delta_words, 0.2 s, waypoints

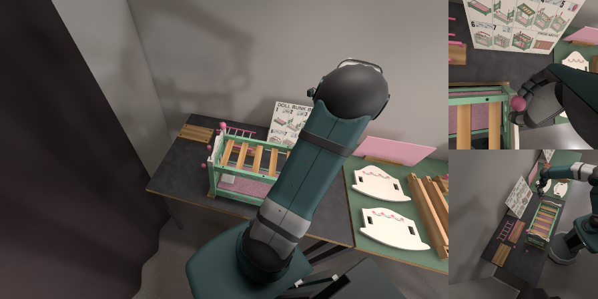R 344 553 519, -51 80 -33, 67 61 43, 33, tips 15 23 124, 21 71 125, 4 71 126. Base. Camera 895, 0 77 64, 100 0 0

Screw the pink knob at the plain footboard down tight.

R left 3 down 1 ccw 55 close 1t500501500i501500500m499500500 B500500501
